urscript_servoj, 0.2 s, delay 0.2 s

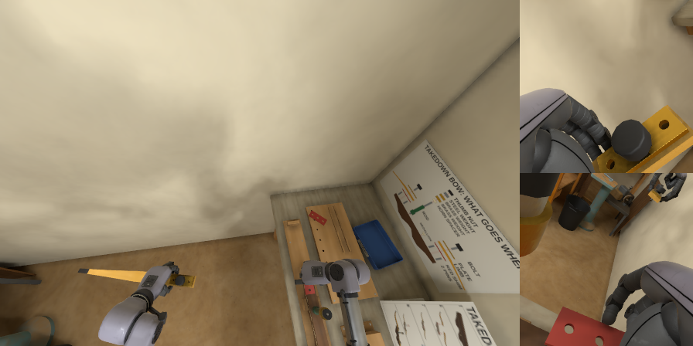R joints -18 4 112 41 -92 -85, 266 -188 115, 0 0 -100, 2 100 0, 18, tips 16 23 108, 23 68 110, 5 44 66, -12 42 58, -27 39 53. L joints -42 20 126 9 -47 9, 262 323 173, 0 0 -100, -100 8 0, 33, tips 15 -23 124, 23 -71 125, 5 -71 125, -12 -43 56, -28 -40 51. Torso joints 719. Base. Head 0 58. Camera 229 0 968, 53 0 -85, 0 -100 0
servoj([-0.3091, 0.0777, 1.9531, 0.7197, -1.5999, -1.4921]) # right
rq_move(207) # right
set_thumb([0.016, 0.023, 0.108]) # right
set_index([0.023, 0.068, 0.110]) # right
set_middle([0.005, 0.044, 0.066]) # right
set_ring([-0.012, 0.042, 0.058]) # right
set_little([-0.027, 0.039, 0.053]) # right
servoj([-0.7257, 0.3440, 2.2024, 0.1608, -0.8123, 0.1607]) # left
rq_move(168) # left
set_thumb([0.015, -0.023, 0.124]) # left
set_index([0.023, -0.071, 0.125]) # left
set_middle([0.005, -0.071, 0.125]) # left
set_ring([-0.012, -0.043, 0.056]) # left
set_little([-0.028, -0.040, 0.051]) # left
set_torso([0.719])
set_base([0.000, 0.000, 0.0000])
set_head([0.0003, 1.0110])

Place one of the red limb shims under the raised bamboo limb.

servoj([-0.3081, 0.1067, 1.9307, 0.7470, -1.5825, -1.5060]) # right
rq_move(215) # right
set_thumb([0.016, 0.024, 0.108]) # right
set_index([0.023, 0.065, 0.108]) # right
set_middle([0.005, 0.044, 0.067]) # right
set_ring([-0.012, 0.041, 0.059]) # right
set_little([-0.027, 0.039, 0.055]) # right
servoj([-0.7259, 0.3445, 2.2041, 0.1603, -0.8136, 0.1613]) # left
rq_move(208) # left
set_thumb([0.017, -0.044, 0.118]) # left
set_index([0.023, -0.061, 0.123]) # left
set_middle([0.005, -0.061, 0.122]) # left
set_little([-0.027, -0.040, 0.051]) # left
